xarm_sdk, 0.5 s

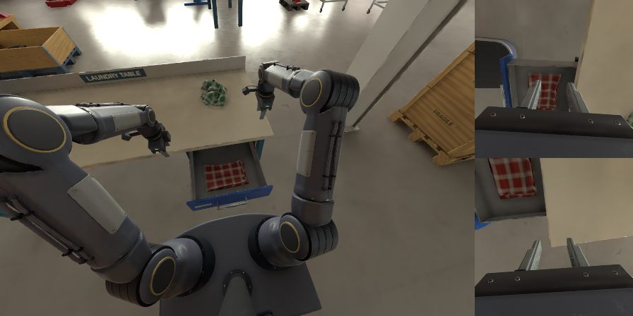R 625 -253 1019, 13 0 -99, 99 0 13, 45. L 502 209 1001, 14 0 -99, 99 0 14, 45. Base. Head -12 57. Camera 41 -15 1569, 53 -11 -84, -20 -98 0
right.set_servo_cartesian([625.5, -252.7, 1019.3, 172.5, 0.0, 90.2])
right.set_gripper_position(347)
left.set_servo_cartesian([502.4, 209.1, 1000.7, 172.0, -0.1, 89.9])
left.set_gripper_position(344)
base.move(0.0, 0.0, 0.0)
head.move(-11.6, 57.4)

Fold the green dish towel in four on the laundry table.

right.set_servo_cartesian([624.8, -252.5, 1020.3, 172.5, 0.0, 90.1])
left.set_servo_cartesian([502.0, 209.3, 1001.0, 171.9, 0.0, 89.9])
base.move(113.7, 49.9, 0.2)
